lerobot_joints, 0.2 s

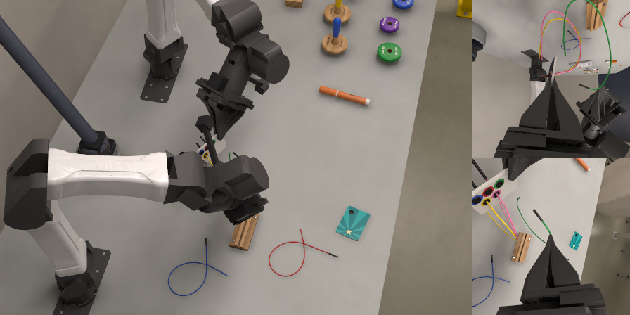R joints 21 -5 110 42 62 86, 352 -64 185, 27 60 -75, 75 35 56, 0. L joints 36 7 92 67 42 -82, 285 13 176, -31 -70 -65, 85 -51 15, 2. Camera 544 -771 1278, -16 55 -82, 97 23 -4
{"right_j1.pos": 20.5, "right_j2.pos": -4.6, "right_j3.pos": 110.3, "right_j4.pos": 42.1, "right_j5.pos": 62.0, "right_j6.pos": 85.6, "right_grip.pos": 0, "left_j1.pos": 36.4, "left_j2.pos": 6.6, "left_j3.pos": 91.8, "left_j4.pos": 66.9, "left_j5.pos": 41.9, "left_j6.pos": -81.6, "left_grip.pos": 3}

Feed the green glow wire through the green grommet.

{"right_j1.pos": 20.5, "right_j2.pos": -4.6, "right_j3.pos": 110.3, "right_j4.pos": 42.1, "right_j5.pos": 62.0, "right_j6.pos": 85.6, "right_grip.pos": 0, "left_j1.pos": 36.4, "left_j2.pos": 6.6, "left_j3.pos": 91.8, "left_j4.pos": 66.9, "left_j5.pos": 41.9, "left_j6.pos": -81.6, "left_grip.pos": 0}
